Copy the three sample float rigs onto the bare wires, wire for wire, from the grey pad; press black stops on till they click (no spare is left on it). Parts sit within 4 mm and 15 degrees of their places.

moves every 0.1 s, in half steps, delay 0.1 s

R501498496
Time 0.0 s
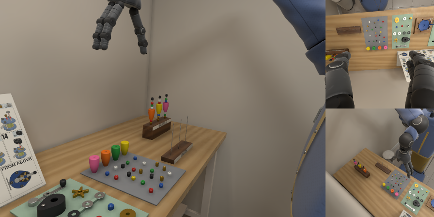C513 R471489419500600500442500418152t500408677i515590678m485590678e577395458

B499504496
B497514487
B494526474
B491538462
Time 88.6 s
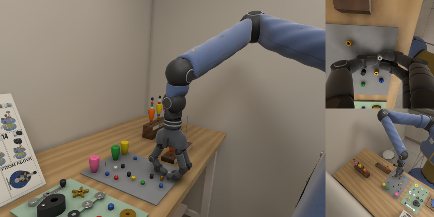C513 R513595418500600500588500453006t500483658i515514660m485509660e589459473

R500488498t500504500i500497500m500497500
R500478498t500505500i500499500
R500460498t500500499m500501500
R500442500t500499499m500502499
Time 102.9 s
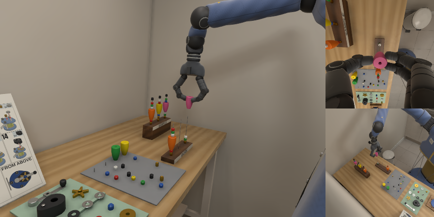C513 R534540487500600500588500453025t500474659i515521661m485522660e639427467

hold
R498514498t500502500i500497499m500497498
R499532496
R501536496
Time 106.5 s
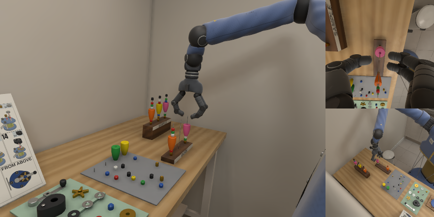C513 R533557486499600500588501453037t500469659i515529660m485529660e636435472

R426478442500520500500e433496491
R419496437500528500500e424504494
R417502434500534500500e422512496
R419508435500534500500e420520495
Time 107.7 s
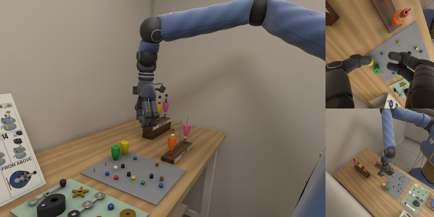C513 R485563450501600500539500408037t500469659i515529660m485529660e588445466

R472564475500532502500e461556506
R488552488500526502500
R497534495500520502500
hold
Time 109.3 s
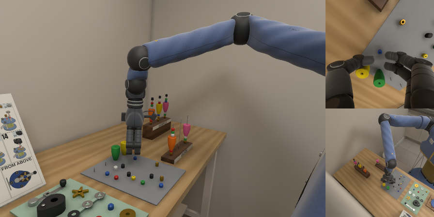C513 R478587444500600500512500401022t500476659i515520660m485520660e576462468

R498528498t500501500i500500501m500500501
R500526498t500500499i500498499m500499499
R500520498t500502500i500499500m500499500e496512501
R500512498t500501499i500498499m500498499
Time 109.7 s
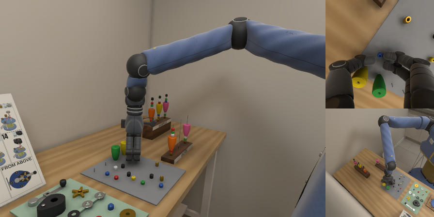C513 R478594444500600500512500401016t500479658i515518660m485518660e575467469

R499502496t500501500
Rm500499500
Rm500500501
Rt500501501i500501501
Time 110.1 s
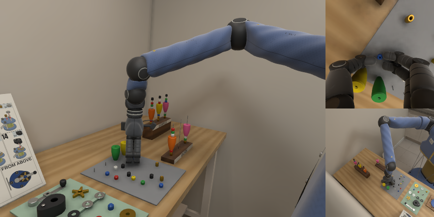C513 R478595444500600500512500401013t500481659i515517660m485517660e575467469

R500498498
Rt500501500m500501500
R503500496
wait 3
Rt500505500i500495500m500495500
hold
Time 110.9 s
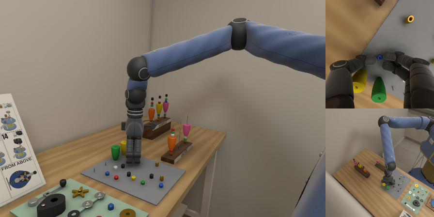C513 R478595444500600500512500401013t500481658i515517660m485517660e575467469

Ri500495500m500495500
Rt500498500i500500499m500495500
Rt500498500m500495500
Ri500501500m500495500
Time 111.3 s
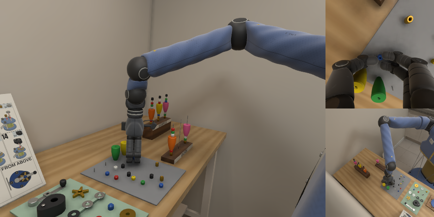C513 R478595444500600500512500401005t500485659i515514660m485511660e575467469

Rt500501500i500499500m500502500
Ri500498500
R500494498
R500484498m500501500
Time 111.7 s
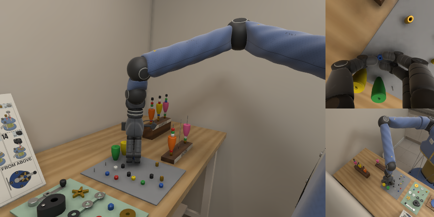C513 R478595444500600500512500401005t500484658i515515660m485510660e575467469

R500466498
R502446500m500499500
R513428506500494500500
R527416519500486500500e540446500
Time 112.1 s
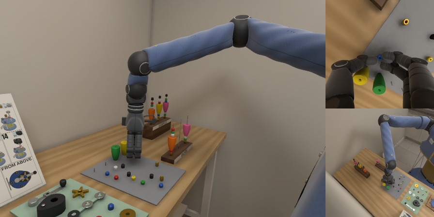C513 R479589445500600500512500401005t500484658i515514660m485511660e577463469

R544412531500476500500e554440503
R555418539498468498500e564442504
R562428546498466498500e570446505
R567436551500466498500
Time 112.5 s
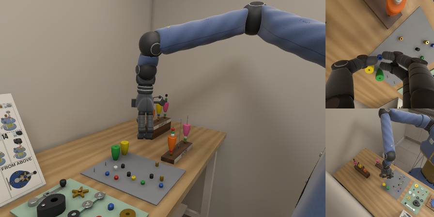C513 R488571451499600500529500404005t500484658i515514660m485510660e589450469

R570442554500466500500
R574448554498466500500
R578452557500466498500e580466505
R578456557500464498500e577466500
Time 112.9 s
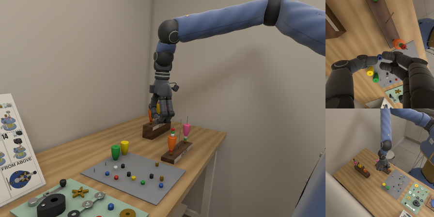C513 R503559463499600500553500415005t500484658i515514660m485510660e608440471

R578462555500464498500e577474500
R580468557500466498500e577480500
R578474557500466498500e573484499
R573482552500466498500e565490500
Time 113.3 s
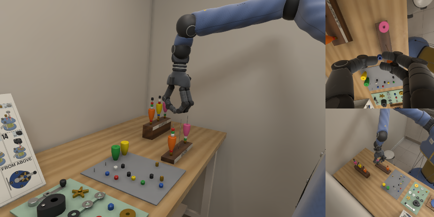C513 R521551476499600500573500432005t500484658i515514660m485510660e626434471

R557494539500470498500e546498501
R531508521500476498500e524504504
R511512508502484498500
R502506500
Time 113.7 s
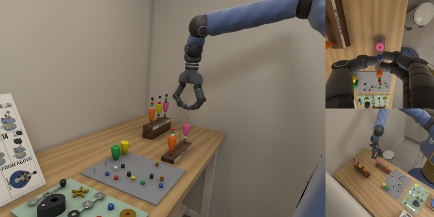C513 R533550485500600499587500451005t500484658i515514660m485510660e637432471

hold
hold
hold
R498514498
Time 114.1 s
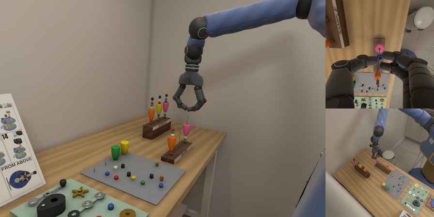C513 R534551485500600500588500453005t500484658i515514660m485510660e637432471

R498530498
R498530498
R498520498
R501516496
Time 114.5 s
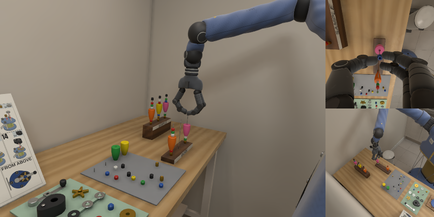C513 R534556486500600500588500453005t500484658i515514660m485510660e636435472

R501516496
R501526496
R499536496e494522511
R498534498e494520511
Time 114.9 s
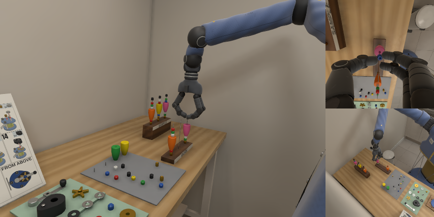C513 R534561485500600500588500453005t500484659i515514660m485510660e636438474

R500526498e496518510
R501512496
hold
R501496496500500502500
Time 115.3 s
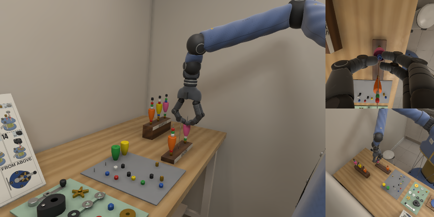C513 R534567486500600500588500453005t500484659i515514660m485510660e634441475

hold
hold
R498498498
hold
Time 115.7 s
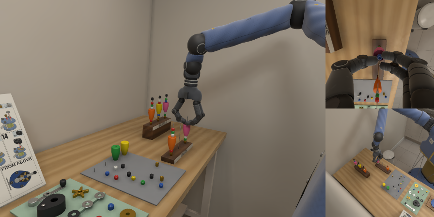C513 R534567485500600500588500453005t500484659i515513660m485510660e635441476

Rt500499500i500501500m500501500
Rt500497500i500503500m500503500
Rt500496500i500504500m500504500
Rm500505500
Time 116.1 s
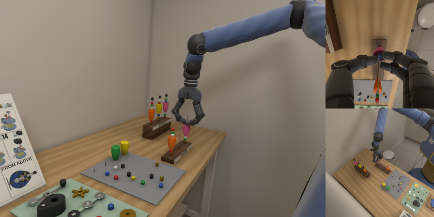C513 R534567485500600500588500453007t500483659i515515660m485511660e635441476

Rt500499500m500505500
hold
R498494498
R498478498
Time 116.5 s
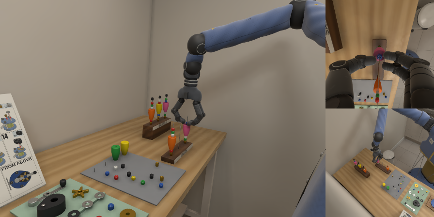C513 R534567485500600500588500453014t500480659i515518660m485517660e635441476

R501458496
R499436496
R496426487500502498500e501464480
R477442456500508498500e483468481
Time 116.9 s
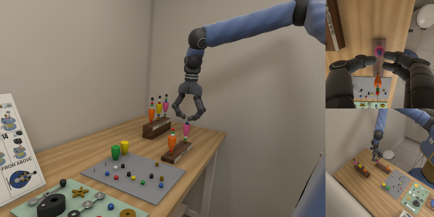C513 R534559485499600500588501453014t500480659i515518660m485518660e637437474

R458470422500516498500e463486490
R450494407500522498500e452500496
R448506405500526500500e447506500
R450514405498526500500e445512501
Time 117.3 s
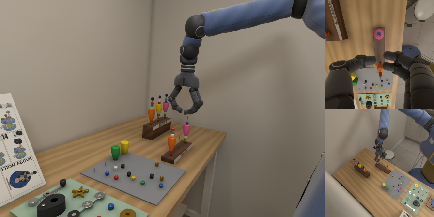C513 R526552472500600501582500443014t500480659i515518660m485518660e630432470

R452518405498526500500e441516501
R452522405500528500500e437520500
R450522405500528500500e433522500
R450526405500526502500e432524497
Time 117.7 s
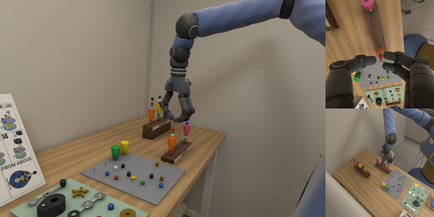C513 R515556452500600501569500428014t500480659i515518660m485518660e616434470

R452530407500526502500e430526495
R454534408498528500500e426528492
R454536410498528500500
R454542410500526500500
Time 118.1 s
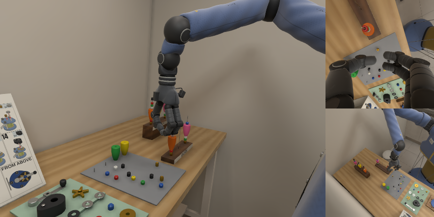C513 R505563432500600501552500415014t500480659i515518660m485518660e599439467

R455546412500526502500
R459552416500526502500
R462558423500526502500e424548484
R468564436500528500500e433550487
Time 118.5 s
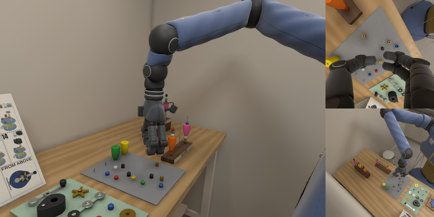C513 R495574413500600501534500406014t500480659i515518660m485518660e581447464

R477566452500526500500e448556496
R488552474500520502500e471548504
R495534491500516502500e487534506
R501516496
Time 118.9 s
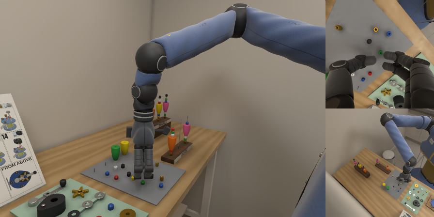C513 R490587403501600500516500401014t500480659i515518660m485518660e569457462

R501504496
hold
hold
R498508498
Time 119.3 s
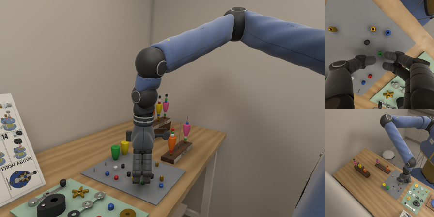C513 R490589403500600500512500401014t500480659i515518660m485518660e568459462

R499518496
R501522496
R500520498
R500514498
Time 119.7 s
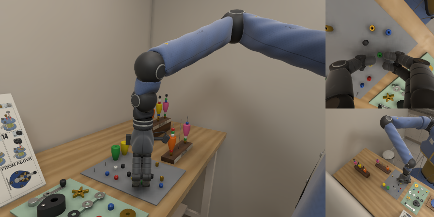C513 R490593403500600500512500401014t500480659i515518660m485518660e567462462

R501510496
hold
hold
hold
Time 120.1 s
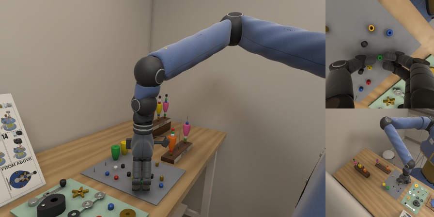C513 R490596403500600500512500401014t500480658i515518660m485518660e566464463

Rt500505500i500496500m500496500
Rt500506500i500495500
Ri500495500m500495500
Rt500499500i500499500m500495500
R498500498m500495500
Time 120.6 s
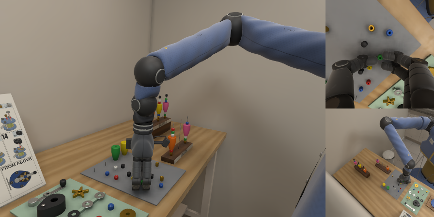C513 R490595403500600500512500401006t500485659i515514660m485514660e566464463

Rm500495500
Rt500501500m500501500
Rt500501500i500499500m500502500
R500498498m500501500
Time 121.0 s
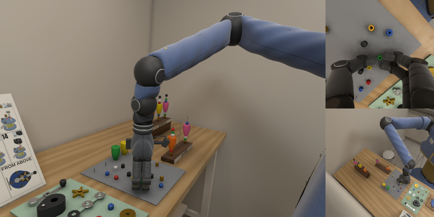C513 R490596403500600500512500401005t500484658i515514660m485509660e566464463

R500490498
R500478498
R500456500
R503438507e523458498
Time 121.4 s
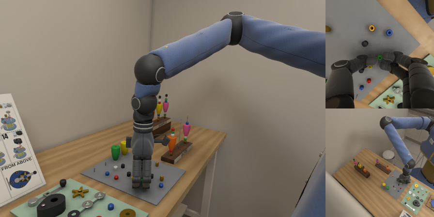C513 R490594403500600500512500401006t500484659i515514660m485510660e567463463

R513424522500492500500i500498499e542446503
R522416540500484500500e559442509
R529418557500478500500e572446516
R536428566500474498500t500501500e576452516
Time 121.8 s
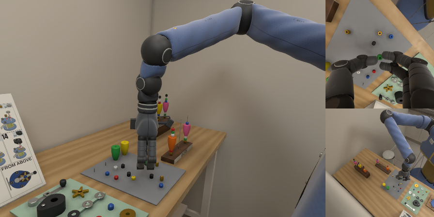C513 R492578408499600500518500402005t500484659i515514660m485510660e576451463

R539438575498474498500i500499500e578460516
R540444579500474498500e580464517
R544450582500472500500e580472517
R546456582500472500500e579476514
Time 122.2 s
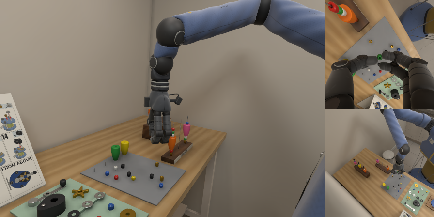C513 R501564425500600500537500407005t500484659i515514660m485510660e594441467

R547460586500474498500e575476510
R545462586502474498500e572478507
R545466586502474498500e570482507
R547470588500472500500e566486506
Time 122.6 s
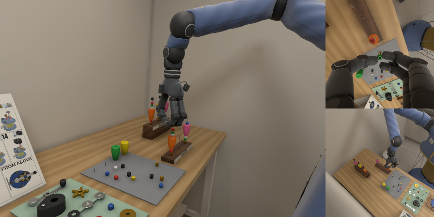C513 R511556444500600500556500417005t500484659i515514661m485510660e612435469

R548474591500472500500
R549476589502474498500
R548478591502474498500
R547482588502472500500
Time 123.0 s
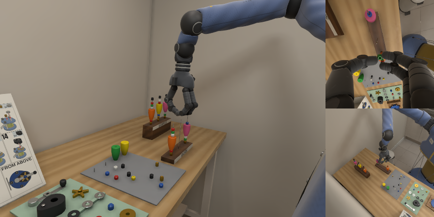C513 R522550464500600499572500430005t500484659i515514661m485510660e627433470

R544492582502472500500e542498501
R539500571502474498500
R523508544502480498500
R511516520502486500500
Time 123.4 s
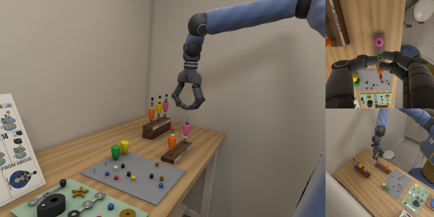C513 R532548482500600499585500447005t500484659i515514661m485510660e637432471

R503512505502492500500
hold
hold
hold
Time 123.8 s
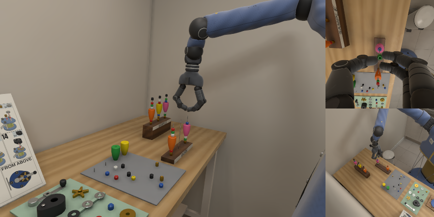C513 R534551486500600500588500453005t500484659i515514661m485510660e638433471

hold
R499516496
R499532496
R499532496
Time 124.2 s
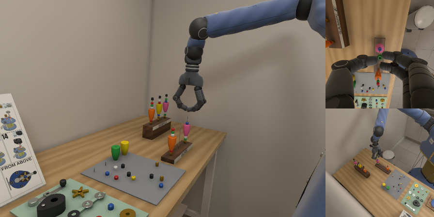C513 R534552485500600500588500453005t500484659i515514661m485510660e637434472

R498524498
R501520496
R501520496
R498524498e491514507
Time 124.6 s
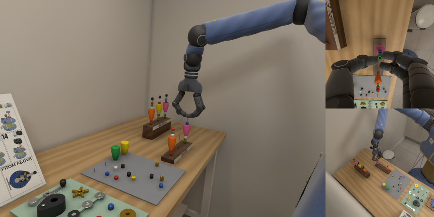C513 R533559485500600500588500453005t500484659i515514661m485510660e636438474

R498526498
R499516496
hold
hold
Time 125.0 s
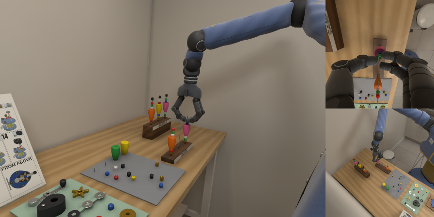C513 R533564485500600500588500453005t500484659i515514661m485510660e635440475

hold
hold
Ri500499500
Rt500499500i500501500m500501500
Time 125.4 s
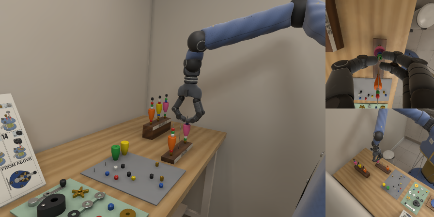C513 R533564485500600500588500453005t500484659i515514661m485510660e635440475

Rt500497500i500502500m500503500
Rt500496500i500504500m500504500
Ri500504500m500505500
Rt500499500i500502500m500505501
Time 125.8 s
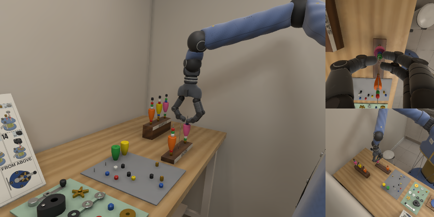C513 R533564485500600500588500453010t500481659i515516661m485512660e635440475

Rm500504500
R500494498i500500499
R500480498m500501500
R499462496
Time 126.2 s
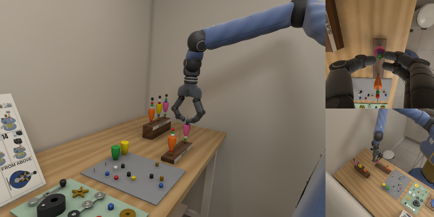C513 R533564485500600500588500453015t500480659i515518661m485517660e635440475

R497442493
R494432489
R479434464e485466479
R461448437e467468479
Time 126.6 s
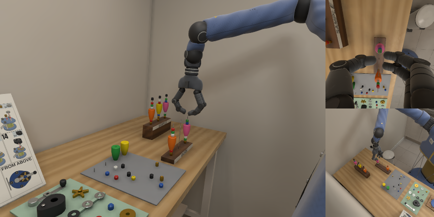C513 R533553484499600500588501453015t500480659i515518660m485518660e637435472

R450466421e454478485
R449488415e449492492
R449504413e444502495
R449514413e442508497
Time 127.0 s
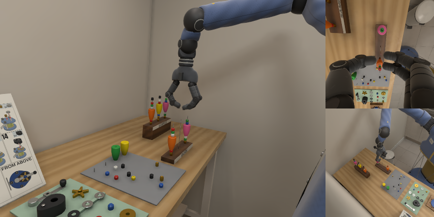C513 R523546469500600501588500453015t500480659i515518660m485518660e628429468

R451524415e438514498
R452534419e437520500
R456546422
R457556428
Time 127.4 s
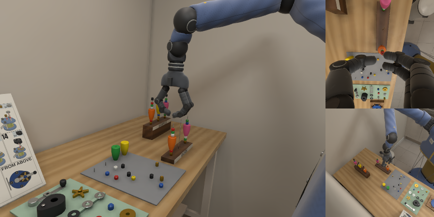C513 R513552451500600501588500453015t500480659i515518660m485518660e614430467

R461566437
R468576444
R477584454e442552507
R481588465e450554508
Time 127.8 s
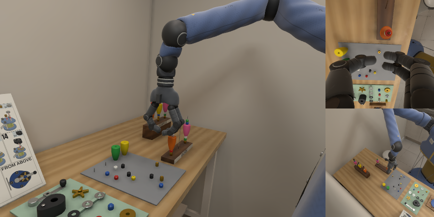C513 R504566438500600500588500453015t500480659i515518660m485518660e600439468

R489582478e462556512
R494572487
R499552494
R501534496
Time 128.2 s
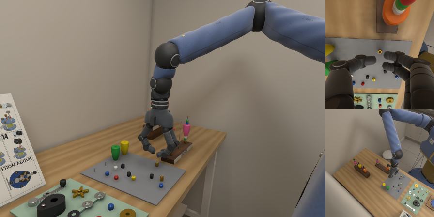C513 R501585433500600500588500452015t500480659i515518660m485518660e590449470

R499514496
hold
hold
hold
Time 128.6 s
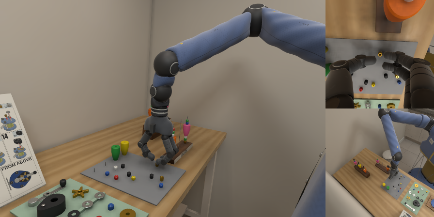C513 R501589433500600500588500453015t500480659i515518660m485518660e589453471

R500508498
R502516498
R501522496
R501520496
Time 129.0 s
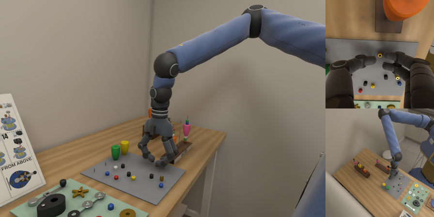C513 R501591433500600500588500453015t500480659i515518660m485518660e589454471

R500516498
R500508498
hold
R500500498
